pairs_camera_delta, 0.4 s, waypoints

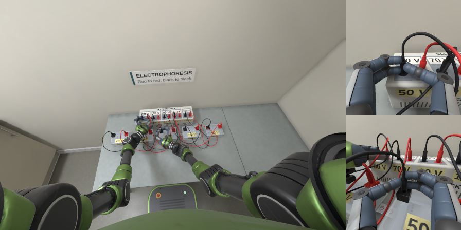R -93 102 978, -43 -76 49, 90 -40 18, 4, tips 0 -10 127, 12 10 130, -12 11 130. L -230 14 994, -9 -77 63, 99 -1 13, 2, tips 0 9 126, 12 -11 130, -12 -10 130. Base. Camera 1782, 0 -55 -83

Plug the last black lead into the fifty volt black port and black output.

R: position x=+1 y=+0 z=+3 rotation rx=-0.1 ry=+0.0 rz=+0.0 grip=+14 thumb thumb_x=+0 thumb_y=-8 thumb_z=+3 index index_x=+0 index_y=+7 index_z=+1 middle middle_x=+0 middle_y=+6 middle_z=+0 | L: position x=+0 y=+0 z=+3 rotation rx=+0.0 ry=+0.0 rz=-0.1 grip=+16 thumb thumb_x=+0 thumb_y=+10 thumb_z=+4 index index_x=+0 index_y=-7 index_z=+1 middle middle_x=+0 middle_y=-7 middle_z=+0
